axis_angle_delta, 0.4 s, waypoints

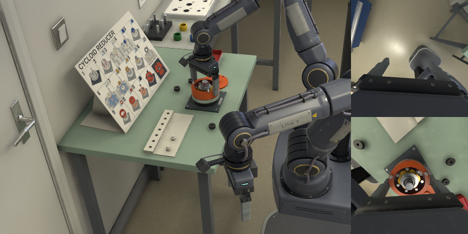R 471 -191 68, 0 0 -100, 86 -52 0, 103. L 203 461 200, 0 0 -100, 47 -88 0, 110. Base. Camera -10 1367 1186, 29 -74 -61, -95 -30 -9

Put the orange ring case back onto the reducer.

right position: 0.0 0.0 -0.2; rotation: 0.53 0.84 0.06 0.1; gripper: 11.0
left position: 0.0 0.0 0.0
base: 0.0 0.0 0.0
